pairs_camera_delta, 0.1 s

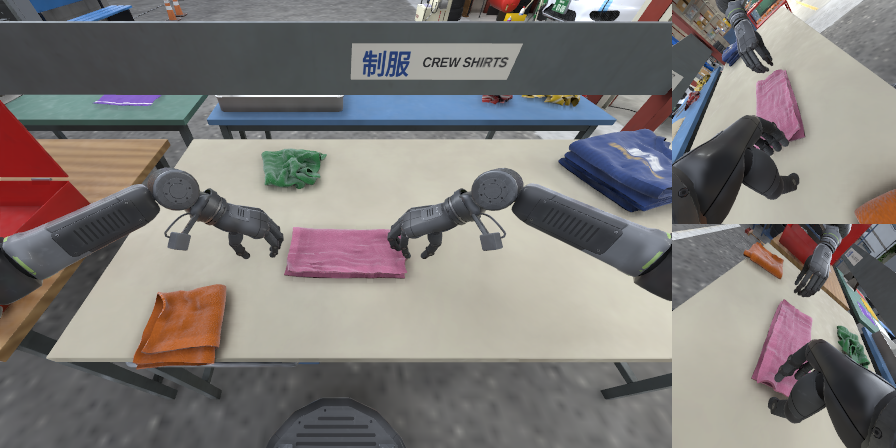R 173 65 601, 0 66 75, -98 -13 11, 32, tips 15 18 124, 21 54 125, 4 75 125, -13 76 122, -28 78 109. L -176 66 601, 0 67 75, -99 13 -12, 43, tips 15 -18 124, 21 -76 125, 4 -76 125, -12 -76 122, -27 -78 109. Base. Head 0 45. Camera 1356, 0 -66 -75

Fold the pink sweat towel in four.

R: position x=+1 y=+11 z=-10 rotation rx=-0.1 ry=+0.0 rz=+0.0 grip=+1 thumb thumb_x=+0 thumb_y=+0 thumb_z=+0 index index_x=+0 index_y=+0 index_z=+0 middle middle_x=-1 middle_y=+1 middle_z=+1 ring ring_x=+0 ring_y=+0 ring_z=+0 little little_x=+0 little_y=-1 little_z=+0 | L: position x=+1 y=+11 z=-9 rotation rx=-0.1 ry=+0.0 rz=+0.0 grip=-1 thumb thumb_x=+0 thumb_y=+0 thumb_z=+0 index index_x=+0 index_y=+0 index_z=+0 middle middle_x=+0 middle_y=+0 middle_z=+0 ring ring_x=+0 ring_y=+0 ring_z=+0 little little_x=+0 little_y=+0 little_z=+0 | base forward=+12 left=+0 turn_left=+0.0
